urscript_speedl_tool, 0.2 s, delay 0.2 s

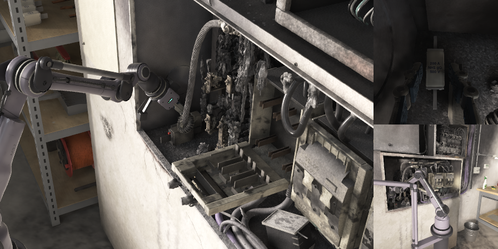R 6 878 1320, 54 77 33, 51 1 -86, 42. Camera 935, 0 57 82, 100 -1 0

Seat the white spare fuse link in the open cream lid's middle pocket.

speedl(in_tool([0.000, 0.003, 0.008, 0.00, 0.00, 0.00]), a=5)
rq_move(153)
